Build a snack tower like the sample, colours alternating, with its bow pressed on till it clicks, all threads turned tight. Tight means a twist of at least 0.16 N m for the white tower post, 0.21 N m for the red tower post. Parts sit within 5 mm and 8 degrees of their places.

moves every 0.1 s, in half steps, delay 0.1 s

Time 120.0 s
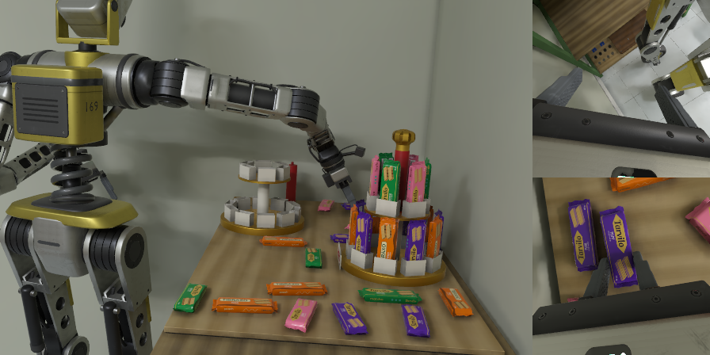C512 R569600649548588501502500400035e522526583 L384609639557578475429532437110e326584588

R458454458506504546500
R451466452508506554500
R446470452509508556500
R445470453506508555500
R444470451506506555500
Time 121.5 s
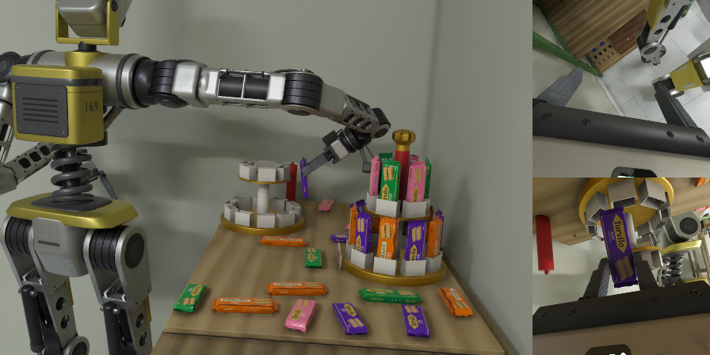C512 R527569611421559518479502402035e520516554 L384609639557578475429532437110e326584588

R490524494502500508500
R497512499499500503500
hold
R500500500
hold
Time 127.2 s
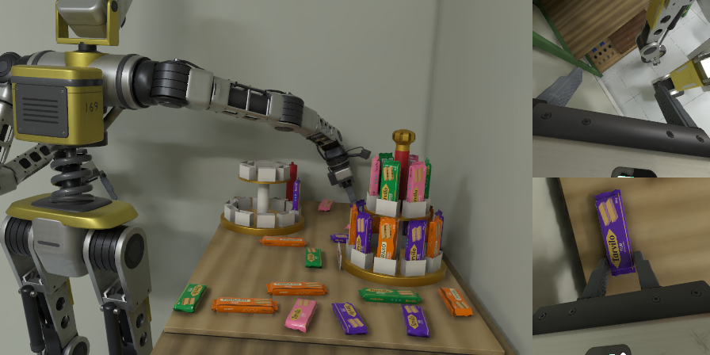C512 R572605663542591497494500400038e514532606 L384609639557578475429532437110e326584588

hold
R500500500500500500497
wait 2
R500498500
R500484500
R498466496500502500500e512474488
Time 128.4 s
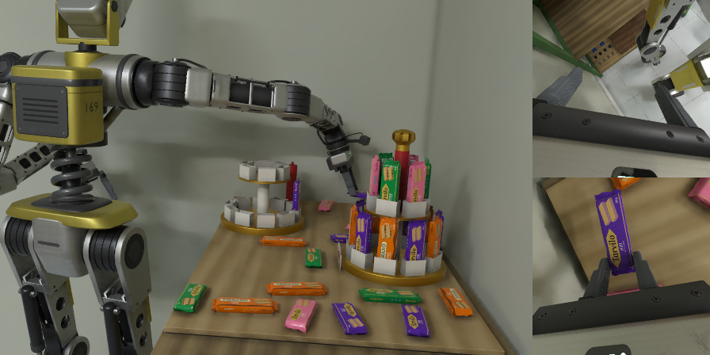C512 R568593656536592489469500405035e518524600 L384609639557578475429532437110e326584588

R450492442498574505500
R449492444497576504500
R449494449496576500500
R451496452495576498500
R454498455494576496500
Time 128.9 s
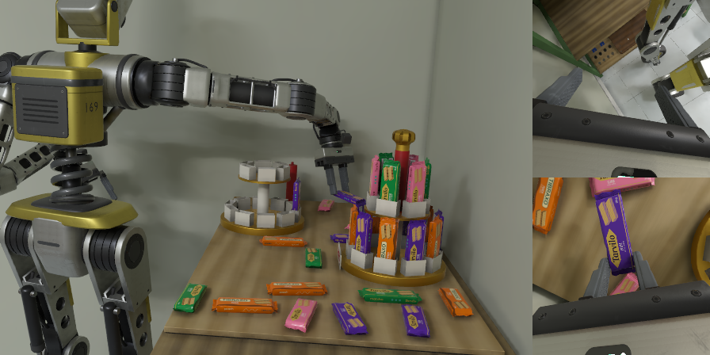C512 R555591641517593468415498447035e521523593 L384609639557578475429532437110e326584588

R460510462491572495500
R469524468492564497500
R482532482496542497500
R494532492497518499500
R496522497
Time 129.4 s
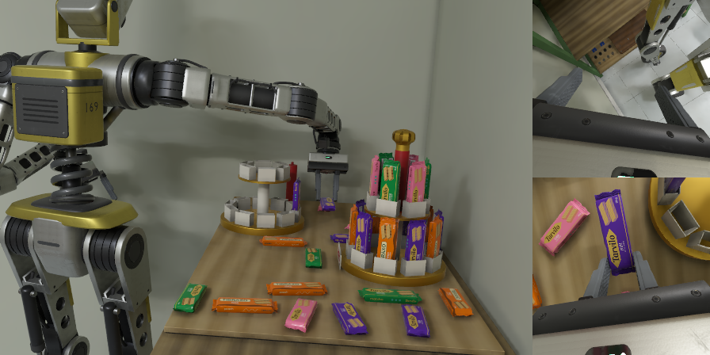C512 R546595631498591458400500504035e521525590 L384609639557578475429532437110e326584588

R498508501500500500500
hold
hold
R502514499
R502528499
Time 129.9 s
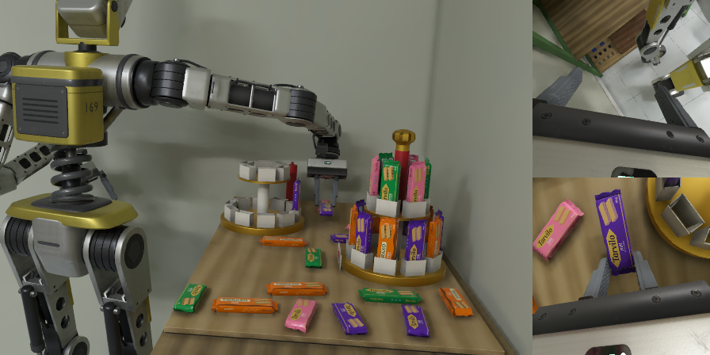C512 R545597631497591458400500506035e521526591 L384609639557578475429532437110e326584588

R500534500
R501530502
R500518500
R500506500
hold
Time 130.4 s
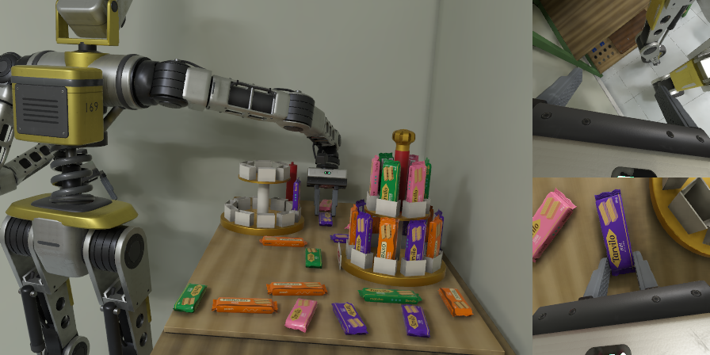C512 R546605631497591458400500506035e520529593 L384609639557578475429532437110e326584588

hold
R500500500500500500511
hold
hold
hold
R500490500
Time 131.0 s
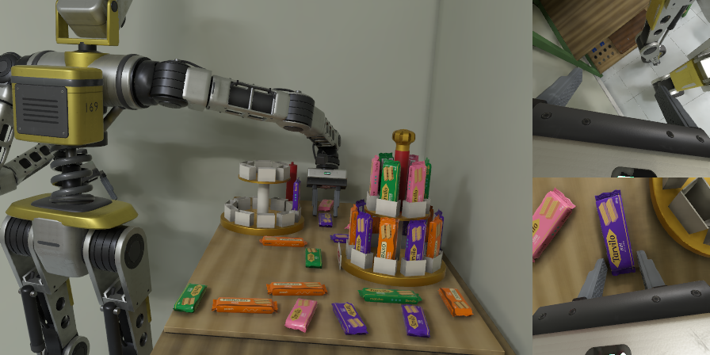C512 R546605631497591458400500506046e520530593 L384609639557578475429532437110e326584588

R498470501
R494448510505492502500e509470487
R483428526512474507500
R471424542517456512500
R459434557523442516500
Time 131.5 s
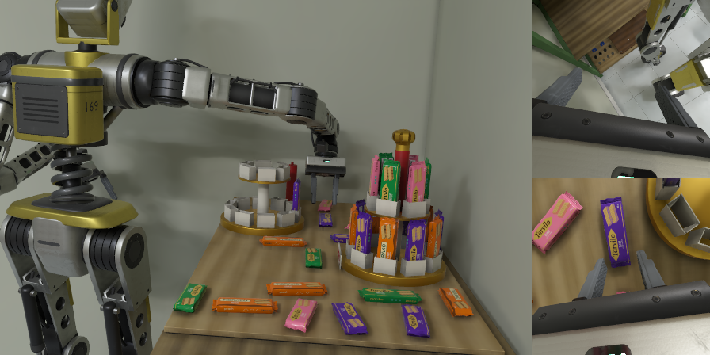C512 R544594634499592462400497497046e521524589 L384609639557578475429532437110e326584588

R450442563526434517500
R447444565527430516500
R444446564528432513500
R442450565527436511500
R451458554524446509500
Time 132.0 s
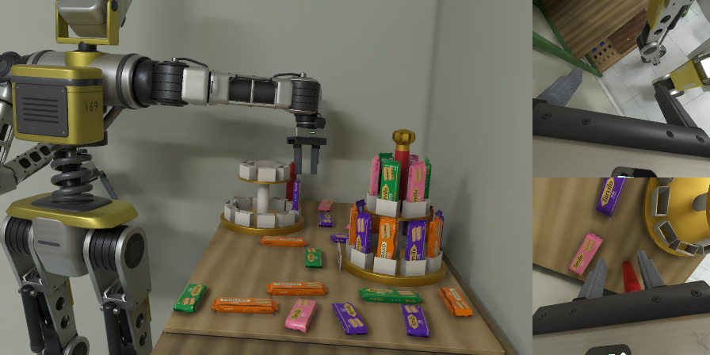C512 R531577651502599486421493439046e522519587 L384609639557578475429532437110e326584588

R465470539518462505500
R482484522510480502500
R492494511503492501500
hold
hold
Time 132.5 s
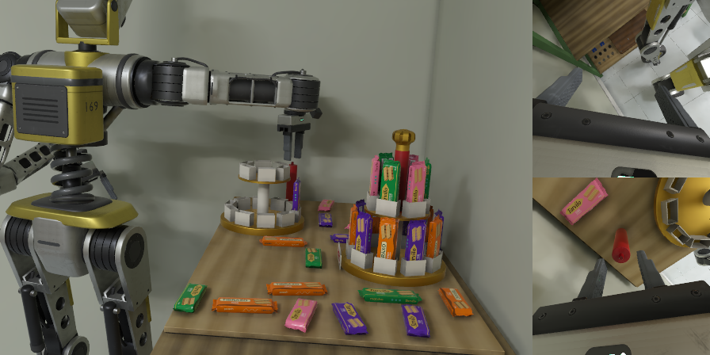C512 R522570660500600500445500417046e522518588 L384609639557578475429532437110e326584588

hold
R501520497
R501542497
R502560499
R501568502
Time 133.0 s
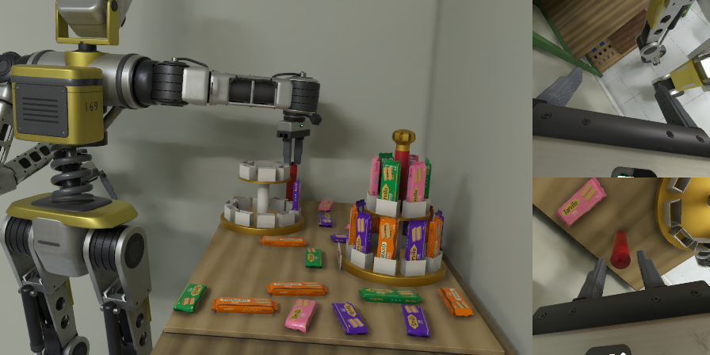C512 R522576660500600500444500417046e522519588 L384609639557578475429532437110e326584588

R500562500503500501500
R500546500
R502524499
R500508500
hold
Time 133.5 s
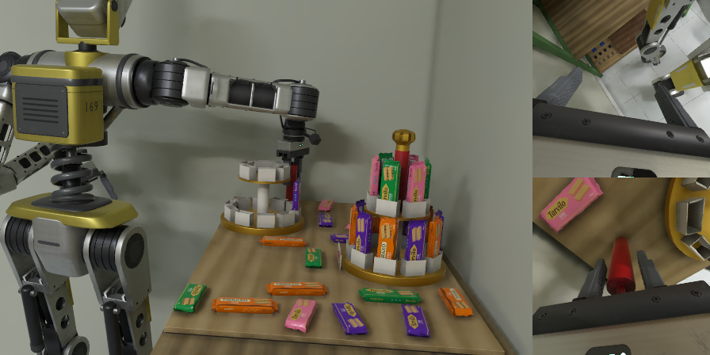C512 R523589660500600500444500417046e522523588 L384609639557578475429532437110e326584588

hold
R500500500500500500480
hold
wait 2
R500490500500500500496
R500472500
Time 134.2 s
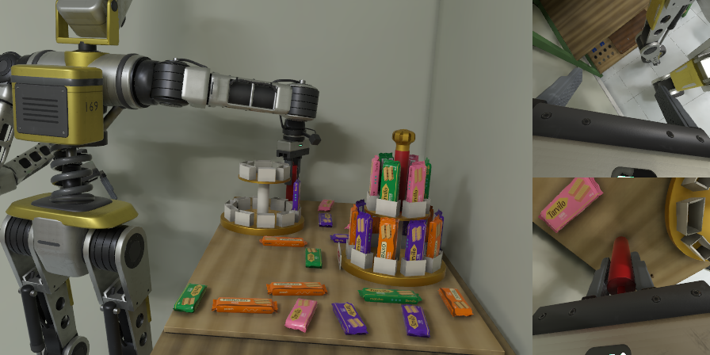C512 R523589660500600500444500417029e522523588 L384609639557578475429532437110e326584588

R498450496500490500500
R495430489502472504500e506470484
R493428481503450505500
R492442473505430506500
R488456470508418507500
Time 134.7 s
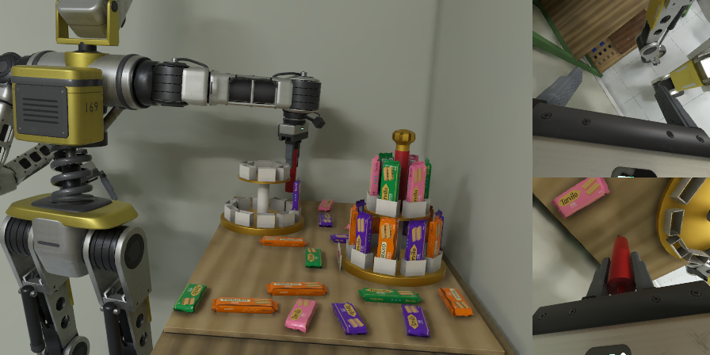C512 R522575658498600501463501407029e523518585 L384609639557578475429532437110e326584588

R488458470507414506500
R490458469508412503500
R489460468510412502500
R490464465512412501500
R490464465511414499500
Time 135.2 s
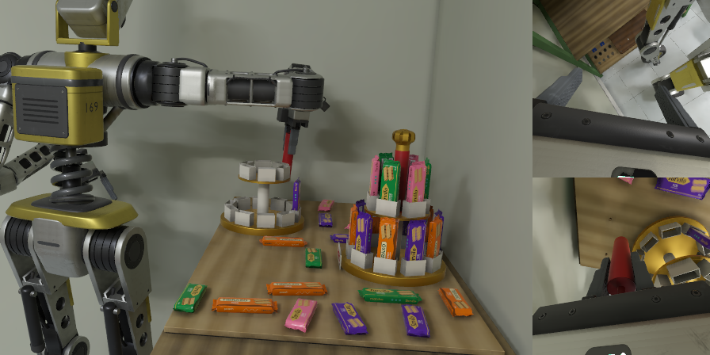C512 R519563649491599505542508409029e523516575 L384609639557578475429532437110e326584588

R488464466513414498500
R488466466512412497500
R487470464511412495500
R487472464510414493500
R485472463510414493500
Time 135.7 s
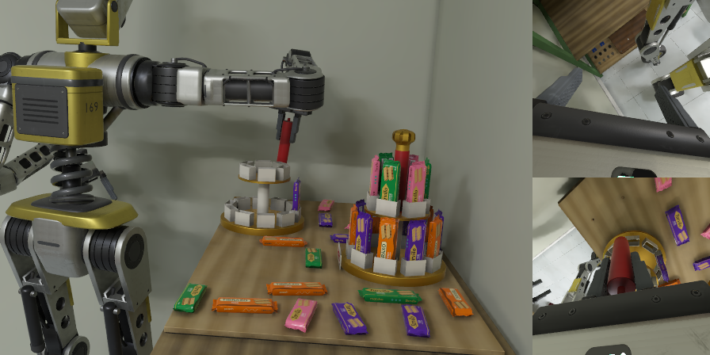C512 R515553639489599507595513471029e523515565 L384609639557578475429532437110e326584588

R484474461507412492500
R484478461507412492500
R482482462505412491500
R481484460505412491500
R479486461503414492500
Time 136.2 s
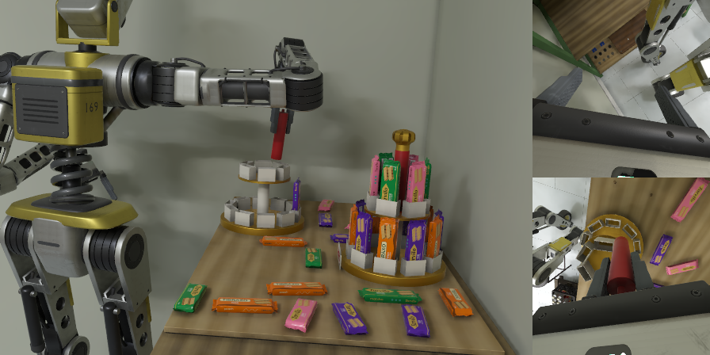C512 R511547629491599506586504551029e521514557 L384609639557578475429532437110e326584588

R479490461502414490500
R477492460499412489500
R477500460498416490500
R478514462497420493500
R482528471497438495500e493506477
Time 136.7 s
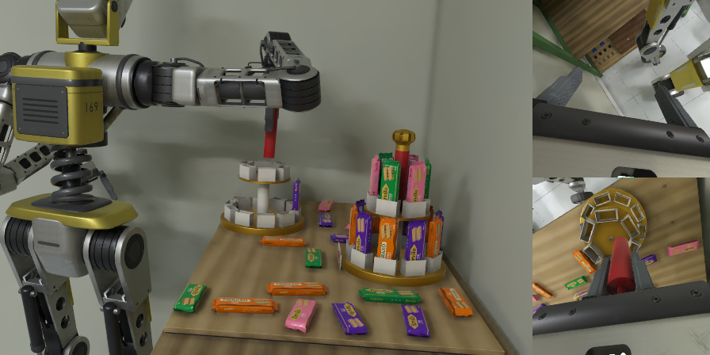C512 R505545618498600502521499598029e519513550 L384609639557578475429532437110e326584588

R490536485498466496500
R496530495499486498500
R499514498
hold
R500500500
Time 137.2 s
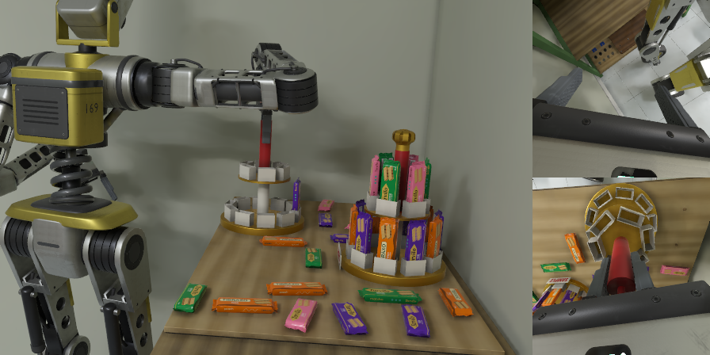C512 R502552614500600500490500599029e517514545 L384609639557578475429532437110e326585588

hold
hold
R500506500
R501514502498502501500
R501518502
R500516500
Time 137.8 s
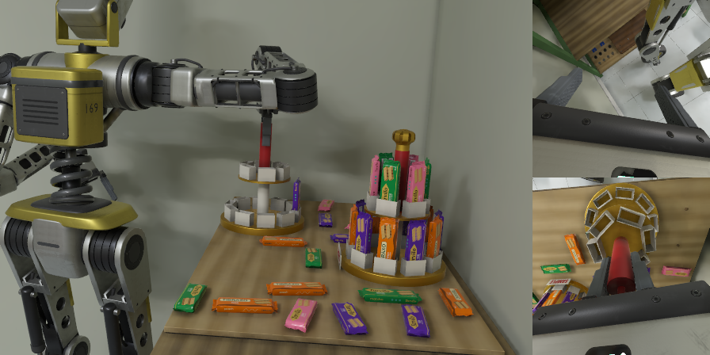C512 R502554614500600499491501600029e517514545 L384609639557578475429532437110e326585588

hold
R499502498500500500505
hold
hold
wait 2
R500502500500546500500
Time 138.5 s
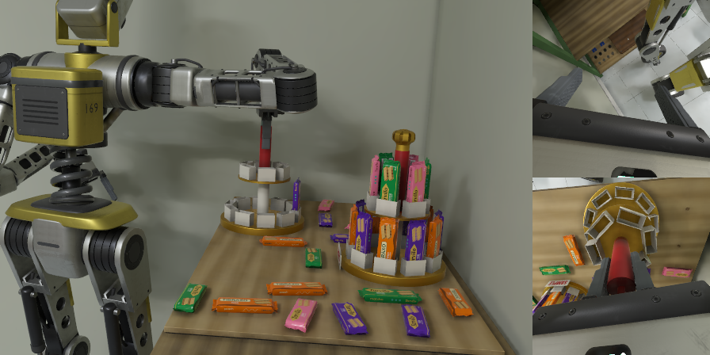C512 R502555614500600500491500600029e517514545 L384609639557578475429532437110e326585588

R501502502500594500500
R501502502500610500500
R501502502500612500500
R500502500500614500500
R500502500500614500500e500506500 Le500498500
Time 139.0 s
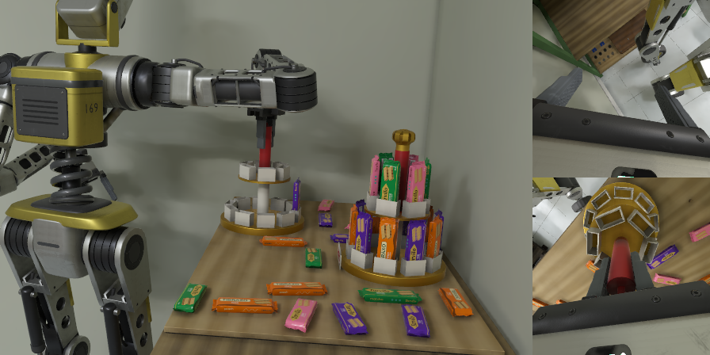C512 R502555614500600500562500579029e517513545 L384609639557578475429532437110e326585588

R500502500500612500500
R501502502500612500500
R500502500500612500500
R502502499500612500500
R502502499500612500500
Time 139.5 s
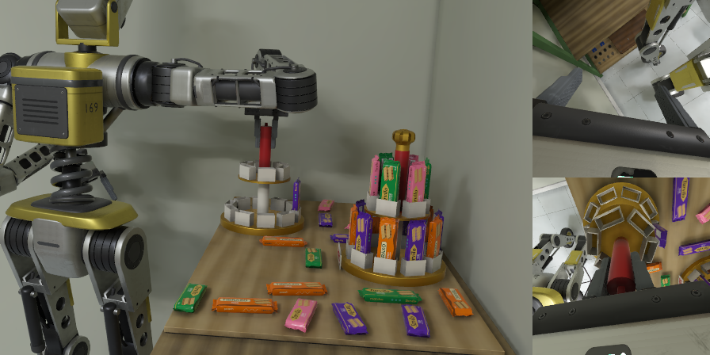C512 R502555614500600500599500484029e517514545 L384609639557578475429532437110e326585588

R500502500500612500500
R500502500500612500500
R500502500500612500500e503504501
R500502500500610500500
R500502500500610500500
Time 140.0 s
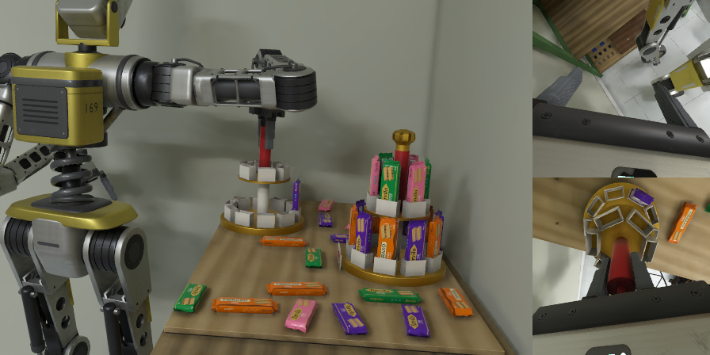C512 R502555614500600500535500406029e517514544 L384609639557578475429532437110e326585588

R500502500500612500500
R500502500500612500500
R500502500500612500500
R500502500500604500500
R500502500500564500500
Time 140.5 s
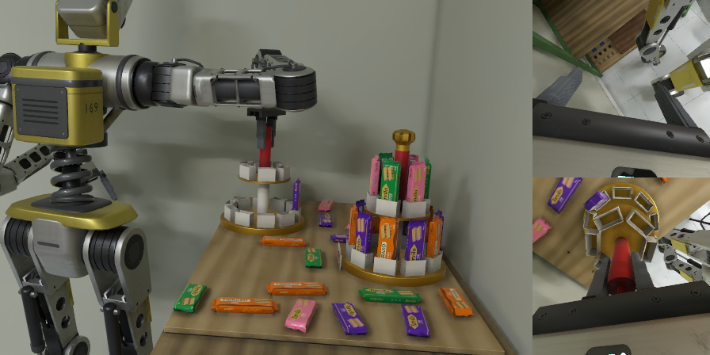C512 R502556614500600500436500423029e517513544 L384609639557578475429532437110e326585588

R500502500500524500500
hold
hold
R500502500500498500510
R500502500500498500507
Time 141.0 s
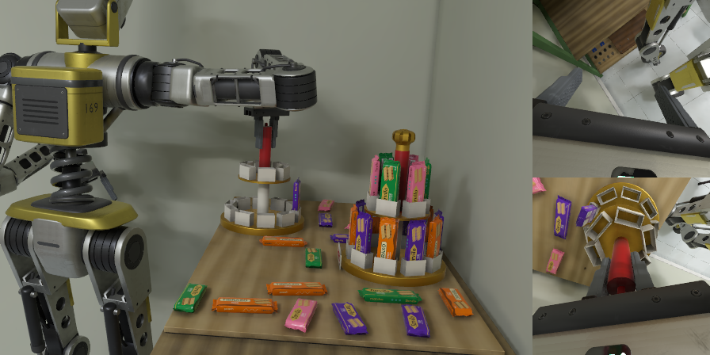C512 R502556614500600500416500445029e517513544 L384609639557578475429532437110e326585588

hold
hold
R500500500500492500500
R500500500500452500500e504506503
R500500500500408500500
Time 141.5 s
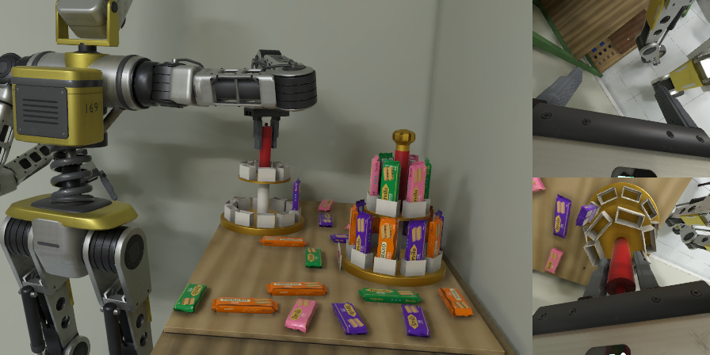C512 R502556614500600500418500443036e517513544 L384609639557578475429532437110e326585588

R500500500500388500500
R500500500500384500500
R500500500500384500500
R500500500500384500500
R498500501500384500500
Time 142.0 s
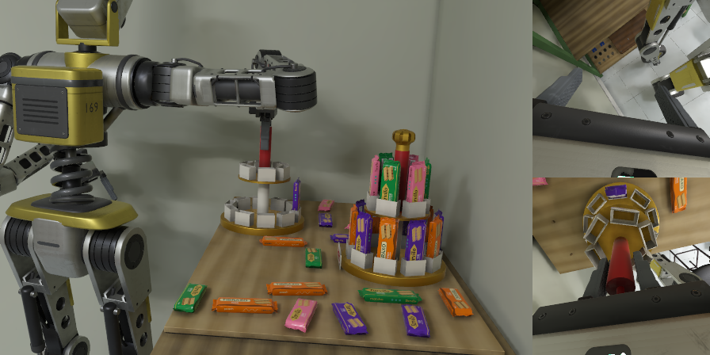C512 R502556614500600500503500400036e517513544 L384609639557578475429532437110e326584588

R498500501500384500500e504506503
R500500500500382500500
R501498502500384500500
R500500500500384500500
R500500500501384502500
